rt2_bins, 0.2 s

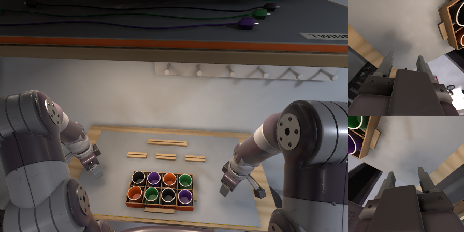R 313 -191 124, 1 1 -100, 70 -71 0, 62. L 353 356 126, 0 -1 -100, -71 -70 1, 62. Base. Camera 23 6 772, 72 4 -70, 6 -100 0

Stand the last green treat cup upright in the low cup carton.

0 128 128 128 128 128 128 86 128 134 129 127 128 128 87 128 128 128
